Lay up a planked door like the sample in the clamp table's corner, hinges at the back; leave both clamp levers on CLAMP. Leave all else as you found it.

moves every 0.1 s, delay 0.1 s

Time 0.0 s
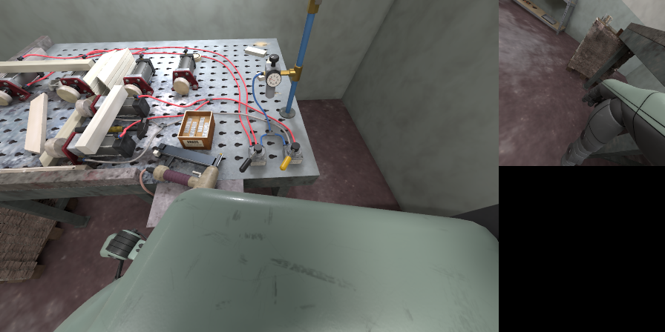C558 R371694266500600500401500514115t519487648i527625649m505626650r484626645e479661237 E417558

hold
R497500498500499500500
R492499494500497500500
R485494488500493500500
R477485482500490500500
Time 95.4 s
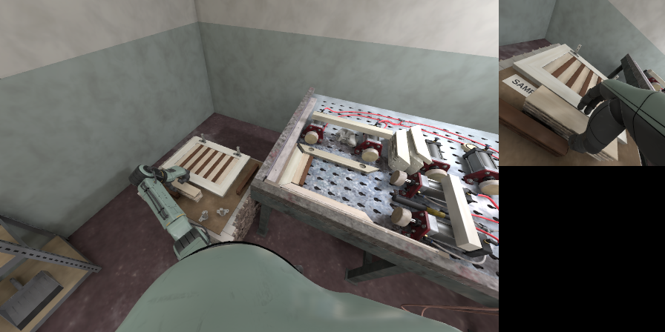C550 R404686376500600500547500588055t520519649i531593650m508594650r487548579e452644286 E485550

Rt500506500i500497500m500497500r500500498
Rt500501500i500497500r500500501
Rt500503500i500495500m500495500r500500501
Rt500504500i500495500m500495500
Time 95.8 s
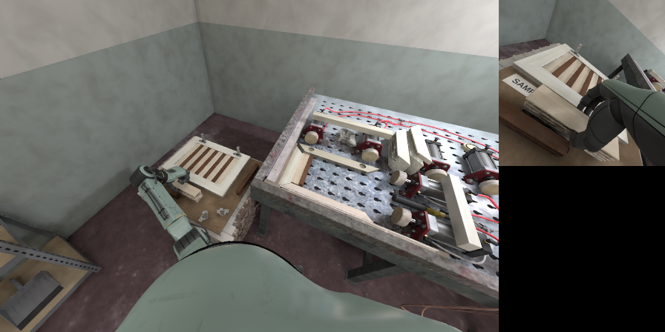C550 R404686376500600500547500588048t520523649i531590650m508590650r487548579e452644286 E485550

Rt500499500i500499500m500495500
Rt500504499i500498499m500499499r500500499
Rt500509498i499496499m500498499r500500497
Rt501515498i499495499m500496499r500500496
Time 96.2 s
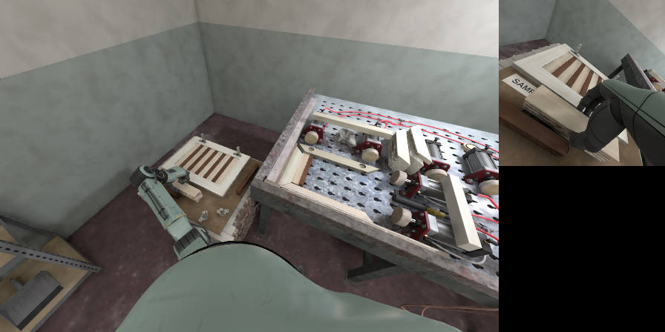C550 R405686376500600500547500588046t520523648i531588650m508588650r487548579e452644286 E485550

Rt501513498r500500496
Ri500493499m500494498r500500497
Rr500500497
Rr500500497
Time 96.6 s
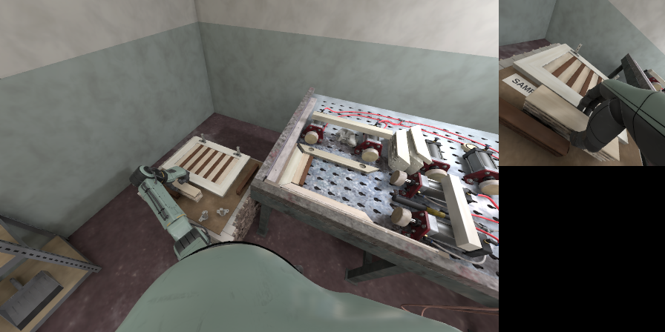C550 R405686376500600500547500588044t520524648i531588650m509588649r487548574e452644286 E485550

Ri499493499r500501497
Rm499494499r500501497
R501496500
R501490501r500501497
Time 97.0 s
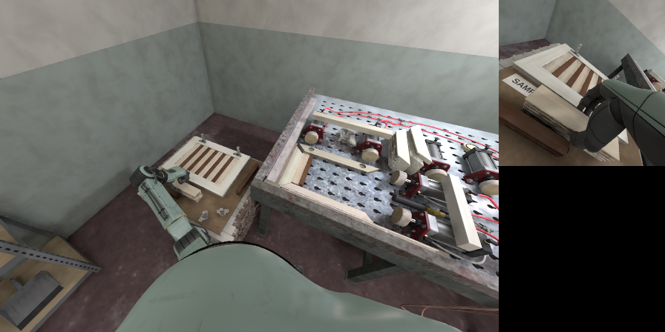C550 R405685376500600500547500588044t520524648i531588650m508588650r487549570e452644286 E485550

R506483501
R516477501500502500500
R531476502500504500500r500502499
R545479503500505500500
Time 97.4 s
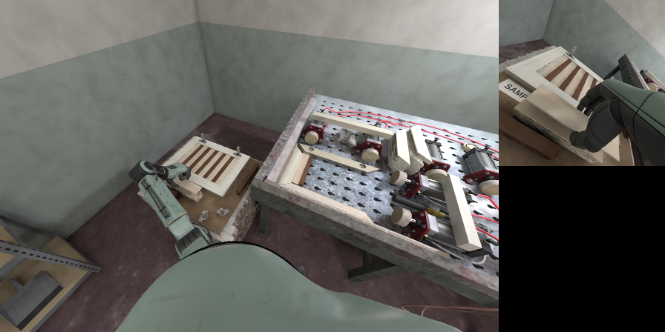C550 R412676377500600501550500587044t520524648i531588650m508588650r487551568e455645287 E485550

R554483503499506500500
R557483503499506500500
R557483504500507499500
R557483504500507499500
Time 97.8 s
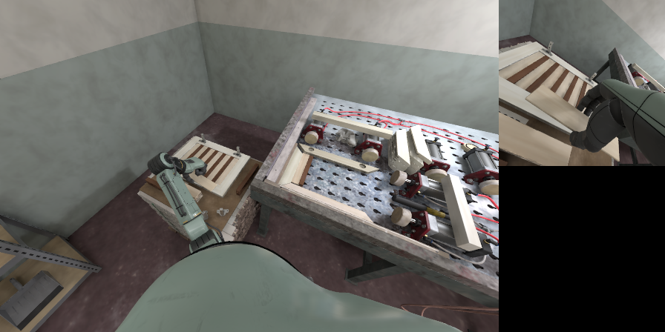C550 R437668378499600500558500582044t520524648i531588650m508588650r487552567e465649286 E485550

R557482504500506499500
R558483504499506499500
R558484504499508499500
R558487504500509499500
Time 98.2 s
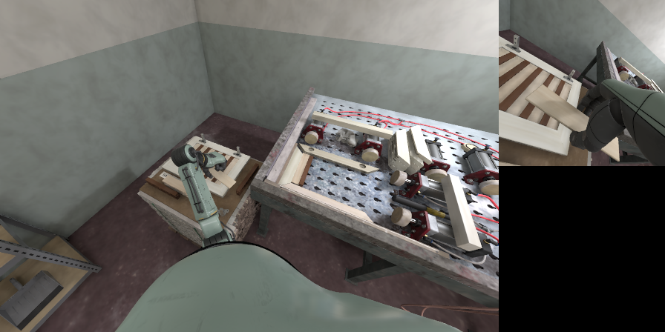C550 R462661379499600500566501575044t520524648i531588650m508588650r487552567e474651288 E485550

R559491504500509499500
R559495503500511499500
R559498504500513499500
R559500504500514499500
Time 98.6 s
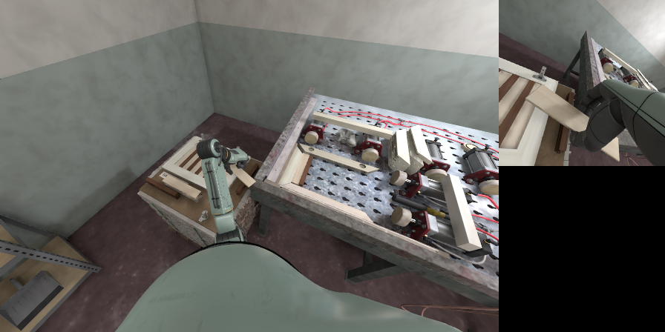C550 R489658381500600500578500563044t520524648i531588650m508588650r487552567e483651290 E485550

R559500504500514499500
R559500504500516499500
R560499504500518499500
R559499504500518499500
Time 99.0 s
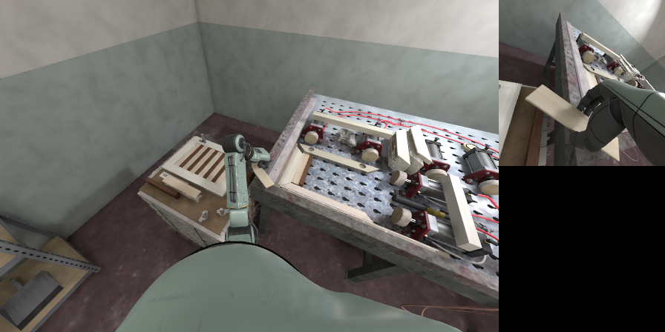C550 R512659382500600500589501545044t520524648i531588650m508588650r487552567e490650293 E485550

R559500504500518499500
R559499504501518499500
R559499504501518499500
R559499504500518499500
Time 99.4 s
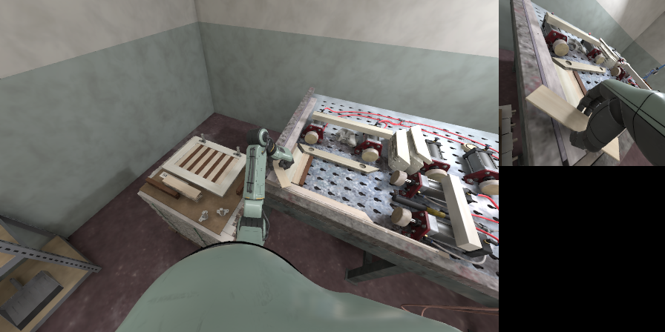C550 R542658384500600500599500516044t520524648i531588650m508588650r487552567e502645301 E485550

R559501504500519499500
R559503504500519499500
R558507504501519499500
R555511504501520499500
